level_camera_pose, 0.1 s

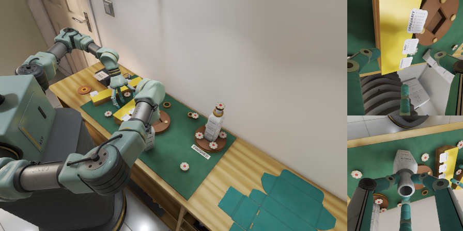R -88 654 517, -13 97 20, -18 -22 96, 23, tips 0 -19 146, 16 11 146, -17 11 146. L -233 761 758, 28 85 -44, 96 -26 11, 100, tips 0 58 147, 50 -29 147, -50 -29 147. Base. Camera 898, 3 75 66, 100 -4 0
R478663379487597520482478596023t500500500i500500500m500500500 L442690440528585456596474511100t500500500i500500500m500500500 B500500500

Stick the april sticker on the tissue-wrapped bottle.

R472662388497600505480495598008t502519490i476485484m525488485 L433691453524590463597479510100
